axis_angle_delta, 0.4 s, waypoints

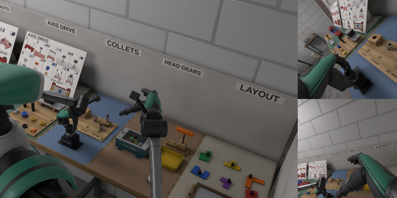R 432 -43 483, -4 85 -52, 94 21 27, 96, tips 15 -12 123, 21 106 124, 4 106 125, -13 107 122, -28 104 102. L 405 363 102, 1 1 -100, 17 -98 -1, 32, tips 16 -22 125, 24 -69 125, 7 -69 126, -10 -42 56, -22 -42 51. Base. Camera -178 -760 1148, 57 60 -57, 77 -63 10

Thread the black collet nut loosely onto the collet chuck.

right position: -0.1 0.0 0.0; thumb: 0.0 0.0 0.0
left position: -0.1 0.0 -0.2; rotation: 0.00 -0.01 -1.00 14.1; gripper: 1.7; thumb: 0.0 -1.1 -0.2; index: -0.1 0.4 -0.1; middle: 0.0 0.6 -0.2; ring: 0.0 0.0 0.0; little: 0.0 0.0 0.0
base: 0.0 0.0 0.0
